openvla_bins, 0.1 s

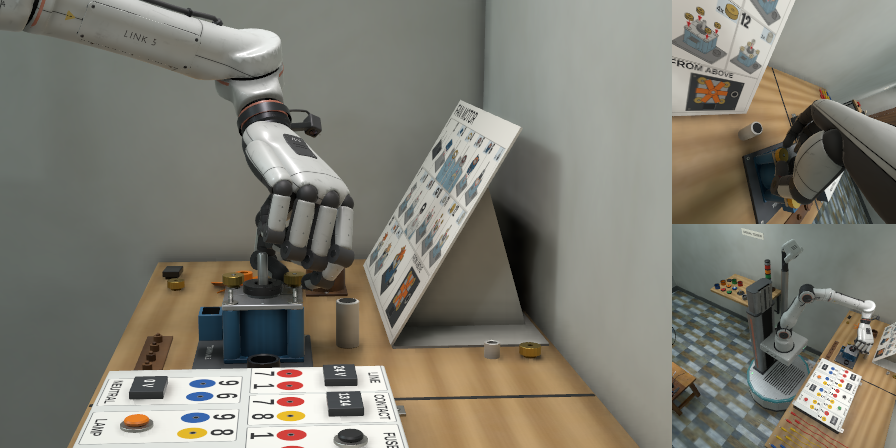R -50 76 1254, -18 98 1, 69 14 -71, 14, tips 22 39 156, 25 88 156, 9 61 105, -14 57 93, -30 56 84. Base. Camera 390, 0 -98 -19

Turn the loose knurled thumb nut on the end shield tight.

132 127 133 128 128 128 0 128 129 127 128 128 128 128 128 128 128 128 128 128 128 128 128 128 128
